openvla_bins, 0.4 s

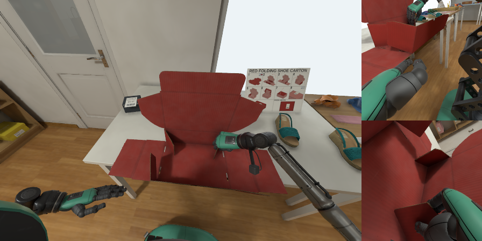R 192 138 601, 7 43 90, -96 -22 17, 0, tips 15 44 123, 19 58 126, 5 52 126, -13 48 122, -28 48 108. L -298 356 460, 45 84 31, -77 54 -33, 42, tips 55 -92 68, 27 -144 96, 5 -154 102, -18 -145 98, -38 -123 85. Base. Head 7 39. Camera 1357, -1 -73 -69

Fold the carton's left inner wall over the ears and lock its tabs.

128 128 128 128 128 128 0 128 128 128 128 128 128 128 128 128 128 128 128 128 128 128 122 130 130 131 127 128 115 128 129 128 128 128 128 128 128 128 128 128 128 128 128 128 128 128 128 128 128
